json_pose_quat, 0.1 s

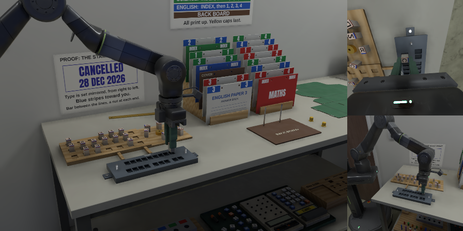R 584 -408 902, 0 0 -100, -40 -92 0, 19. Base. Camera -112 -1001 1343, 72 60 -36, 64 -77 0
{"arm": {"position": [0.584, -0.408, 0.902], "rotation": [0.001, -0.979, 0.202, 0.000], "gripper": 0.019}, "base": [0.000, 0.000, 0.000]}

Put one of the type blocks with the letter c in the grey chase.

{"arm": {"position": [0.585, -0.408, 0.892], "gripper": 0.000}}
